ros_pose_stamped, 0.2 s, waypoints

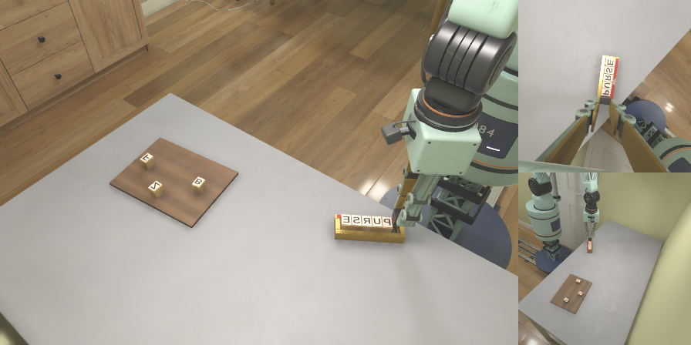R 571 -45 84, 0 0 -100, -84 -55 0, 25. Base. Camera 1120 47 730, -52 -43 -74, -62 78 -2
pose: {position: {x: 0.5711, y: -0.0447, z: 0.0837}, orientation: {x: 0.880, y: -0.476, z: 0.000, w: 0.001}}
gripper: {position: 0.0246}
base: {forward: 0.0000, left: 0.0000, turn_left: 0.000}

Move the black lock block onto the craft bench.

pose: {position: {x: 0.5699, y: -0.0441, z: 0.0768}, orientation: {x: 0.880, y: -0.475, z: -0.001, w: -0.001}}
gripper: {position: 0.0119}
base: {forward: -0.0006, left: 0.0000, turn_left: 0.000}
